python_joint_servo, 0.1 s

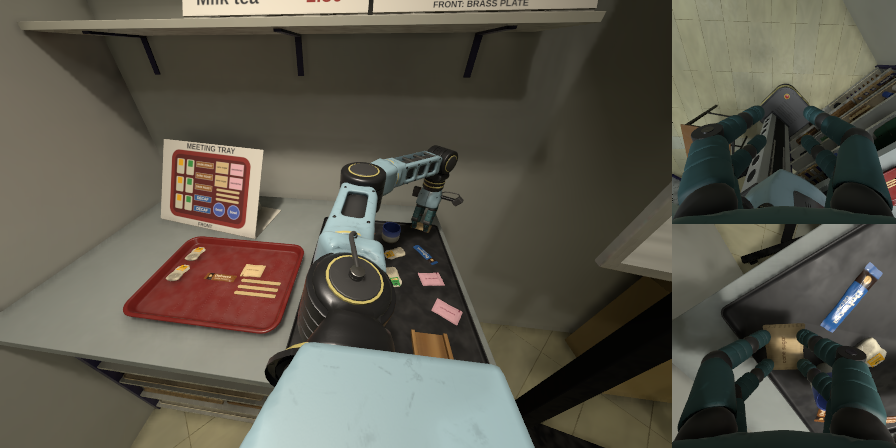R joints 102 86 80 54 88 88 -22, -156 -729 860, 0 0 -100, 46 89 0, 26, tips 19 -21 131, 19 21 132, -19 23 131, -19 -20 132. L joints 27 117 13 133 -44 101 -1, 264 288 1070, 0 1 -100, 71 -70 0, 40, tips 19 28 131, 19 -28 131, -19 -28 131, -19 28 131. Torso joints 600. Base. Head -83 37. Camera 61 -88 1314, 10 -79 -60, -99 -12 0
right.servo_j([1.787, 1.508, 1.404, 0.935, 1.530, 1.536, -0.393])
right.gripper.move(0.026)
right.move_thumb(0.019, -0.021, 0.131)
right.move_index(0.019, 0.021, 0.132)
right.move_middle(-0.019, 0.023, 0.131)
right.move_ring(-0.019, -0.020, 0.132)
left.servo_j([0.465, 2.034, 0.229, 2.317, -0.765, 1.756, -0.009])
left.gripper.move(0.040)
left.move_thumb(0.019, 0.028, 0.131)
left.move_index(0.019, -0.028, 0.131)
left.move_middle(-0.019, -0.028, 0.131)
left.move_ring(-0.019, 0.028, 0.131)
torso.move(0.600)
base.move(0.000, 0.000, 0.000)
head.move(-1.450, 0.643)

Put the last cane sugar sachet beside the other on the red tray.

right.servo_j([1.774, 1.486, 1.384, 0.963, 1.548, 1.565, -0.401])
right.gripper.move(0.011)
right.move_thumb(0.019, -0.017, 0.130)
right.move_index(0.019, 0.011, 0.129)
right.move_middle(-0.019, 0.019, 0.130)
right.move_ring(-0.019, -0.011, 0.129)
left.servo_j([0.465, 2.033, 0.228, 2.317, -0.766, 1.756, -0.009])
left.move_middle(-0.019, -0.028, 0.132)
